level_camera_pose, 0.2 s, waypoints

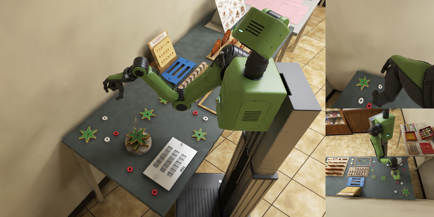R -235 874 835, -28 90 -32, -77 -2 63, 36, tips 16 11 116, 15 80 113, 6 44 74, -10 40 66. Base. Camera 1159, 1 76 65, 100 -1 0
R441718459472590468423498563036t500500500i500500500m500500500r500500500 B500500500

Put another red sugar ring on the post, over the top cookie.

R441728459473590467422499563029t500506495i500501500
